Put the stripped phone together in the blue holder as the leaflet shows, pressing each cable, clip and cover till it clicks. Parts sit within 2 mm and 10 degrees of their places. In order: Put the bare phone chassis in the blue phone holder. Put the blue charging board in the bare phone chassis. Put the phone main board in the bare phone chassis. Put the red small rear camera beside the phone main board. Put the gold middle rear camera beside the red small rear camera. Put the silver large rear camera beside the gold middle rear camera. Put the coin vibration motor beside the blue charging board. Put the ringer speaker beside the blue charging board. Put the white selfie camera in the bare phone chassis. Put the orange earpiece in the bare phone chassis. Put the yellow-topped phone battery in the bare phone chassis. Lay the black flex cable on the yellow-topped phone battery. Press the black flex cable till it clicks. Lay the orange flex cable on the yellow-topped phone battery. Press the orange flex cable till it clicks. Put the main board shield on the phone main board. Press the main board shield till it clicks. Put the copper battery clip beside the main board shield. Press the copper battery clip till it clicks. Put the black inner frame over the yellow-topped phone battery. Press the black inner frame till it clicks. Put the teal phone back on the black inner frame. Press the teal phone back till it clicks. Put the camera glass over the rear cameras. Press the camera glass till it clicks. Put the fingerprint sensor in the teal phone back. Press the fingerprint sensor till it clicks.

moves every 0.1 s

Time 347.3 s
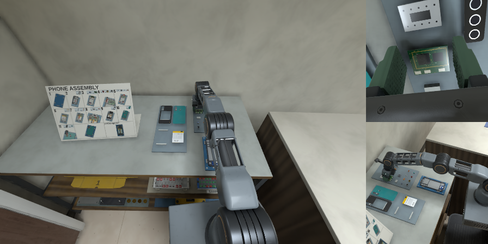C546 R529667437500598520600500499057e535603344 E494547

hold
hold
hold
R500500500500500500488
hold
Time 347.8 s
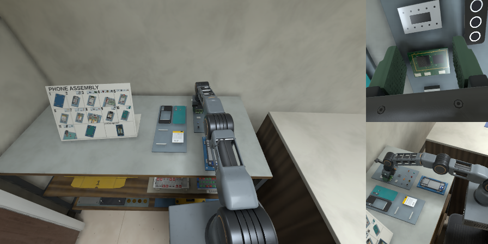C546 R529668437500598520600500499057e535603344 E494547

hold
hold
hold
hold
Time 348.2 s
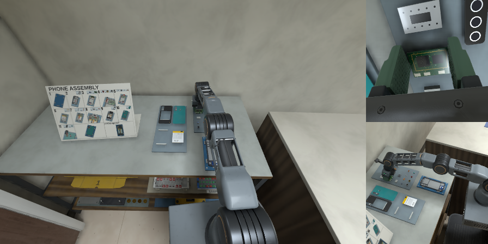C546 R529668437500598520600500499047e535603344 E494547

R500499499
R501493497500500500497
R502486493
R505482483499500499500
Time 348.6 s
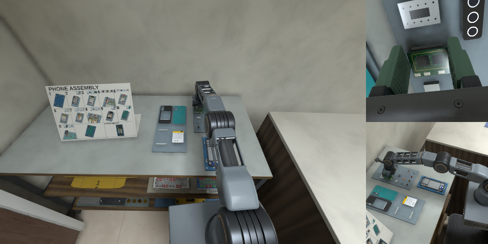C546 R530665436500598520600500499047e535598343 E494547

R508482472
R511484462
R513488454499500499500
R514493449
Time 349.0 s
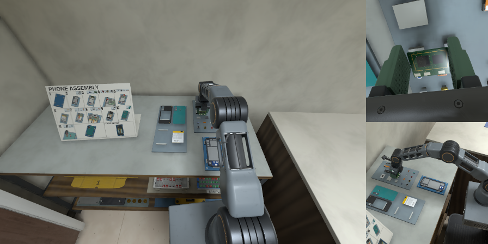C546 R534658421501598520600499499047e537574334 E494547

R514497447499500499500
R514500447498500499500
R514501447498500498500
R514503449
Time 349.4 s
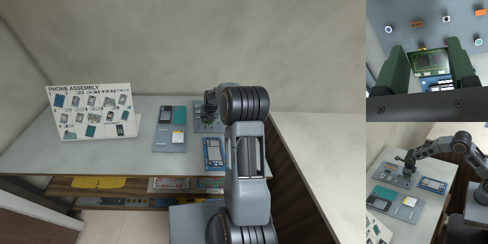C546 R540657399503598519600497499047e539558321 E494547

R514505449498500499500
R513507453498500499500
R511508459
R509511468499500499500
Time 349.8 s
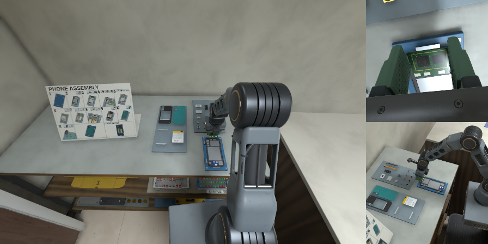C546 R545660380504598518600496499047e541550311 E494547

R507513478
R504513487
R501511495
R500507499
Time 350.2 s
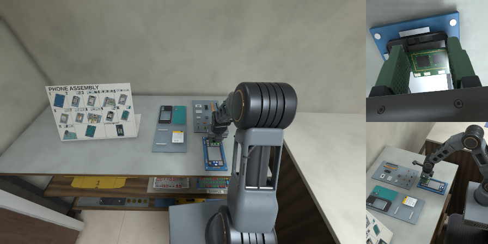C546 R547665373505598517600495499047e542549311 E494547

hold
hold
R500500500
R500502500
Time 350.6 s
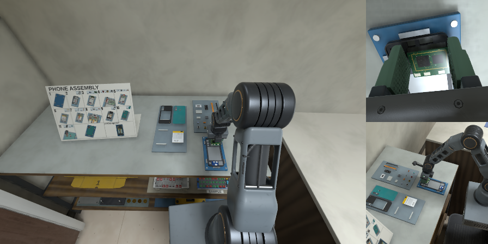C546 R547665373505598517600495499047e542550311 E494547

R500504500
R500504500
R500503500
R500502500
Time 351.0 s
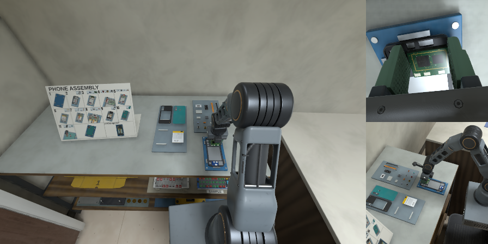C546 R547667373505598517600495499047e542550312 E494547

R499501501
hold
R499500501
hold
R500500500500500500504
hold
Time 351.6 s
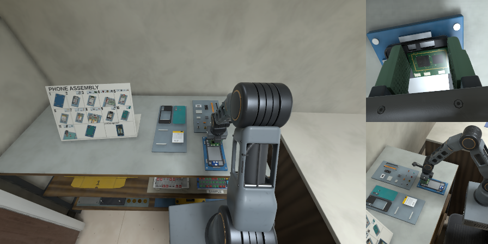C546 R546667374505598517600495499047e542551312 E494547

hold
R500498500
R500496500
R500494500
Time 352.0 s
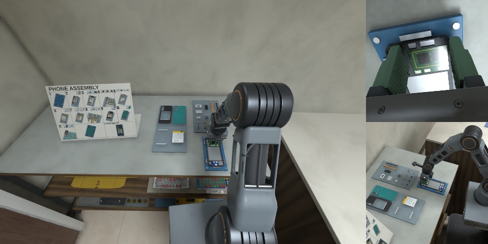C546 R546666374505598517600495499051e542550312 E494547

R500493500
hold
R500498500
hold
hold
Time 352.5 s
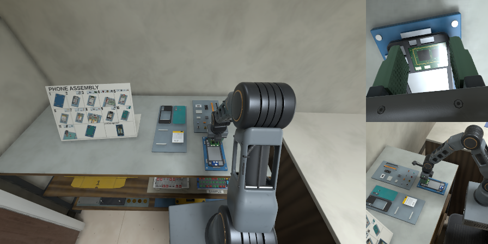C546 R546664374505598517600495499051e542550311 E494547

R500494502500500500468
R500488507
R500485520500500501500
R500487533501500502500
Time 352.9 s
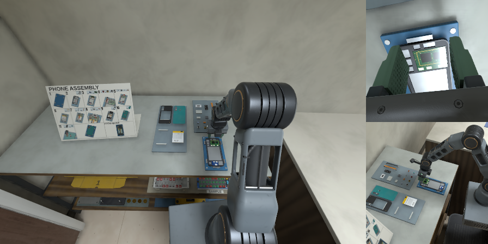C546 R546660379504598517600496499048e542549311 E494547

R500493542501500502500
R500500544502500502500
R500507540502500502500
R500512533502500502500
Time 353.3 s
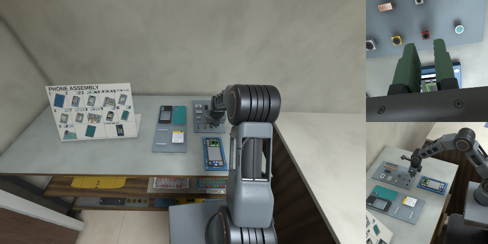C546 R546661396501598519600499499019e543557319 E494547

R501515522
R501516513501500501500
R500513505
R500509502
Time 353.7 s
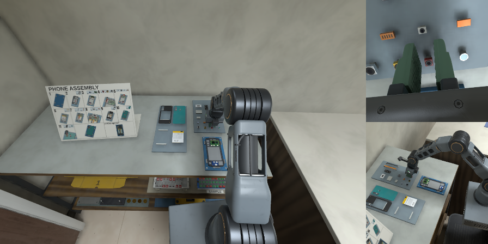C546 R546667401500598520600500499019e543563325 E494547

R500505500
hold
hold
hold
R500499500
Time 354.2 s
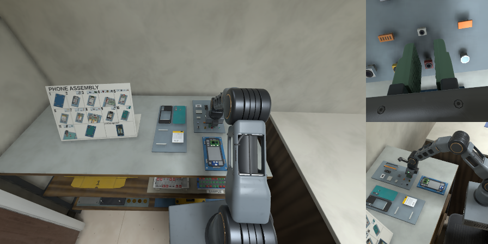C546 R546667401500598520600500499019e543563326 E494547

R499499499
R499499499
hold
hold
R500500500500500500489
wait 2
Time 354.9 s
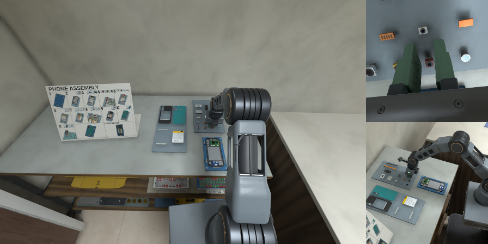C546 R546667401500598520600500499019e543563326 E494547

hold
hold
hold
R500498500
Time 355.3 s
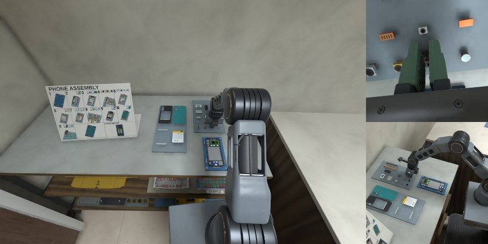C546 R546667401500598520600500499009e543563326 E494547

R500492499
R499484494499500501500
R495479481497500502500
R491477467496499504500
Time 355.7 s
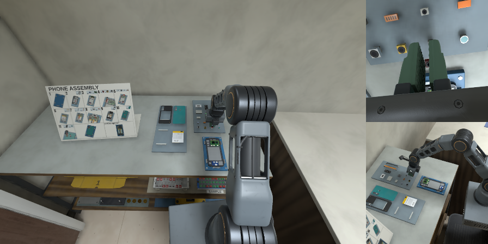C546 R545660396498598518600502499009e543559322 E494547

R487485456496499505500
R486495450495500505500
R486504453495500504500
R488509461496500504500
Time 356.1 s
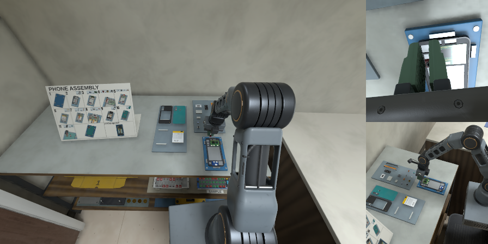C546 R539658377492599512600509499009e542550311 E494547

R491514472497499503500
R495517482497499502500
R498516491498500501500
R499511497
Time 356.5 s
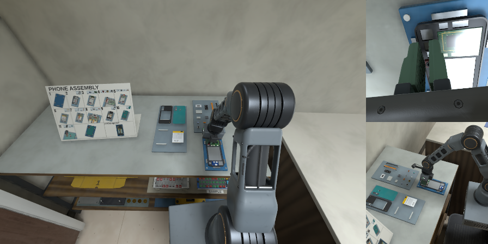C546 R537665370489599509599511499009e542549311 E494547

R500505499
hold
hold
hold
R500502501
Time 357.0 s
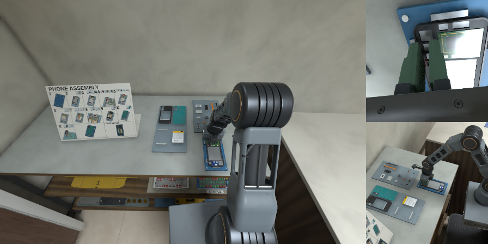C546 R537665370489599509599511499009e542550311 E494547

R500504501501500500500
R500505500
R500504500
hold
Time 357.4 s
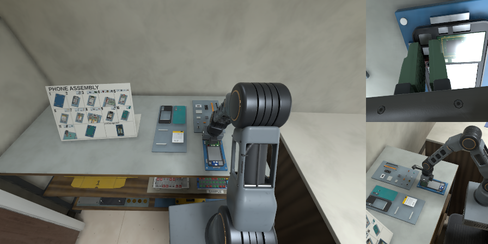C546 R537667370489599510599511499009e542551312 E494547

hold
R501500501
hold
R501501501
R500501500500500500504
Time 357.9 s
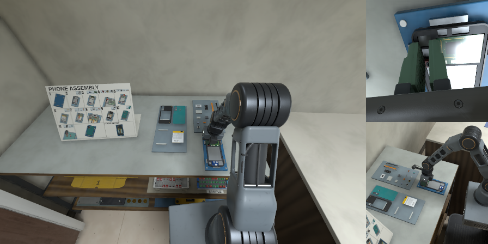C546 R538667371489599510599511499009e542551313 E494547

hold
hold
R500498500
R500496500
